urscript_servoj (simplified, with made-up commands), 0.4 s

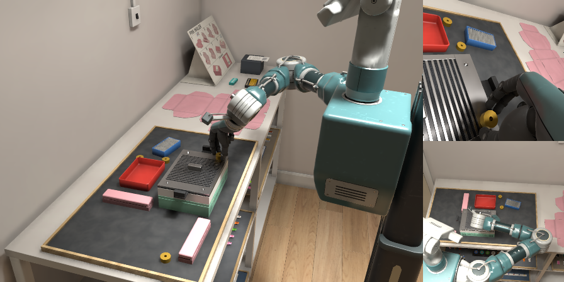R joints 81 50 -89 135 50 -110 121, 431 -150 111, 0 2 -100, 76 -65 -1, 27, tips 15 25 124, 23 67 125, 6 67 126, -10 41 66, -22 39 60. Torso joints 649. Base. Camera 21 855 743, 35 -81 -48, -91 -41 2
servoj([1.4131, 0.8652, -1.5616, 2.3530, 0.8741, -1.9114, 2.1089])
rq_move(184)
set_thumb([0.015, 0.025, 0.124])
set_index([0.023, 0.067, 0.125])
set_middle([0.006, 0.067, 0.126])
set_ring([-0.010, 0.041, 0.066])
set_little([-0.022, 0.039, 0.060])
set_torso([0.649])
set_base([0.000, 0.000, 0.0000])

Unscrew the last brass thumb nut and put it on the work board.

servoj([1.4233, 0.8111, -1.5780, 2.3156, 0.9214, -1.9937, 2.2432])
rq_move(240)
set_thumb([0.014, 0.027, 0.124])
set_index([0.023, 0.060, 0.125])
set_middle([0.006, 0.064, 0.125])
set_ring([-0.010, 0.041, 0.065])
set_torso([0.651])
set_base([0.000, 0.000, -0.0004])
